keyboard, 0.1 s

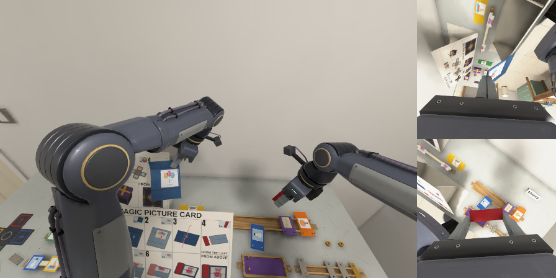R 253 483 328, -16 97 20, 80 0 60, 74. L -117 421 414, -53 85 -7, 12 0 -99, 0. Base. Camera 818, 0 61 80, 100 0 0

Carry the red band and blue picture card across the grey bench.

R> d1 x4 L> d1 B -9 9 -0.8
